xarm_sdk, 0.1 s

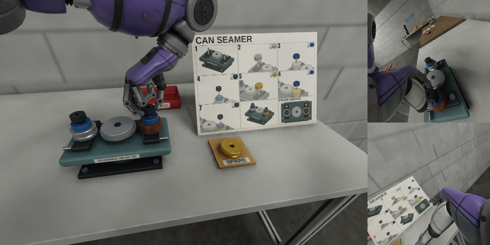R 496 -299 228, 33 76 -56, 91 -42 -4, 96, tips 15 -12 123, 21 106 124, 4 106 125, -13 107 122. L 507 202 138, 0 0 -100, 65 -76 0, 24, tips 15 -27 124, 24 -66 126, 7 -67 125, -10 -43 56. Base. Camera 205 25 342, 78 23 -59, 28 -96 0
right.set_servo_cartesian([495.8, -299.2, 227.6, -175.6, -56.1, 61.6])
right.set_gripper_position(850)
right.move_thumb(14.9, -12.0, 123.1)
right.move_index(21.1, 105.6, 124.2)
right.move_middle(3.9, 106.3, 125.3)
right.move_ring(-12.5, 106.7, 121.6)
left.set_servo_cartesian([507.4, 202.5, 138.4, -179.8, 0.1, 40.7])
left.set_gripper_position(214)
left.move_thumb(14.5, -27.4, 124.3)
left.move_index(23.8, -66.0, 125.8)
left.move_middle(6.6, -67.1, 125.4)
left.move_ring(-10.0, -42.7, 56.0)
base.move(0.0, 0.0, 0.0)

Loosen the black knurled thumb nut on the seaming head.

right.set_servo_cartesian([495.4, -299.5, 227.7, -175.6, -56.1, 61.7])
left.set_servo_cartesian([506.8, 202.2, 139.9, -179.7, 0.1, 38.3])
left.set_gripper_position(81)
left.move_thumb(16.4, -42.6, 120.2)
left.move_index(22.3, -57.8, 123.6)
left.move_middle(6.3, -58.5, 122.4)
left.move_ring(-9.9, -42.2, 56.1)
base.move(0.1, -0.1, 0.0)
